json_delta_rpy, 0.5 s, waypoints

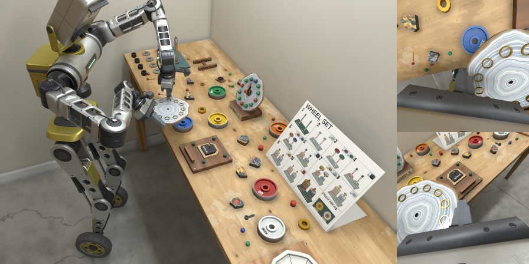R 412 -103 159, 71 -8 -70, -7 -100 5, 0. L 406 100 153, -1 5 -100, 2 -100 -5, 0. Base. Camera 659 -1172 1088, -7 74 -66, 99 11 2

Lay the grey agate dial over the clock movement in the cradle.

{"right": {"position": {"x": -3.7, "y": 17.6, "z": 3.2}, "rotation": {"roll": 2.5, "pitch": -0.3, "yaw": 3.7}, "grip": 0.01}, "left": {"position": {"x": -0.1, "y": -16.7, "z": 4.4}, "rotation": {"roll": -2.9, "pitch": -0.6, "yaw": -1.2}}, "base": {"forward": 20.0, "left": 0.0, "turn_left": 0.1}}
